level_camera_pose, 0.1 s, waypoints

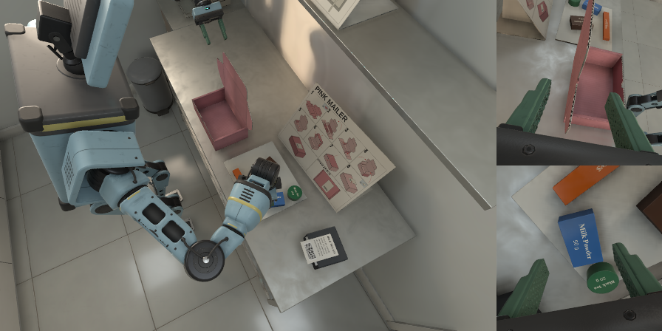R 79 962 347, 13 99 2, -11 0 99, 71. L -125 768 926, 33 58 -74, -90 -2 -43, 60. Base. Camera 1071, 0 90 43, 100 0 0
R520740337513599502489500599071 L469692481533558426410498457060 B500500500

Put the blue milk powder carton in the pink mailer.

R521743337513599502489500599071 L469692482533558426409498458060
